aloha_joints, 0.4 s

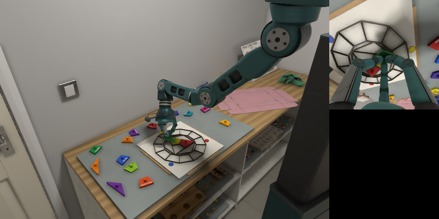R joints -18 35 53 29 -109 61, 492 178 87, 3 -8 -100, 80 -60 7, 7, tips 0 -12 151, 10 6 152, -11 6 152. Torso joints 811. Base. Camera -357 595 785, 78 -37 -51, -45 -89 -4
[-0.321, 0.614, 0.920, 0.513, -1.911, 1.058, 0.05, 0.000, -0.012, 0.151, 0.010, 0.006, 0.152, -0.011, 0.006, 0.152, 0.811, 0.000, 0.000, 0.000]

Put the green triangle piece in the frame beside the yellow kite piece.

[-0.300, 0.455, 1.120, 0.669, -1.785, 1.318, 0.00, 0.000, -0.001, 0.146, -0.005, -0.003, 0.143, 0.005, -0.002, 0.143, 0.811, 0.000, 0.000, 0.000]
